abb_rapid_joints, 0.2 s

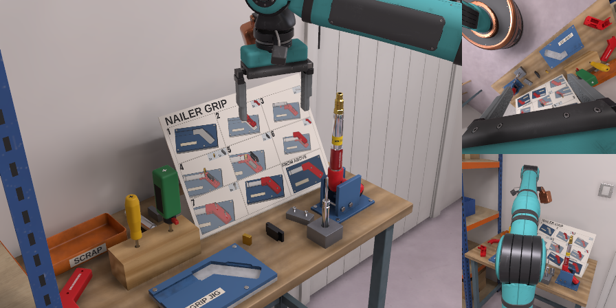R joints -50 -2 83 0 100 50, 417 424 1149, 0 0 -100, 0 100 0, 110. Base. Camera -524 751 1615, 84 -22 -49, -27 -96 -4
MoveAbsJ [-49.9,-2.4,82.6,0.0,99.9,49.9], vmax, fine, tool0;
g_MoveTo 110.0;
Set_base [0.0,0.0,0.0];

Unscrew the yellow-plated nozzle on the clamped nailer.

Set_base [-15.9,52.6,-7.3];
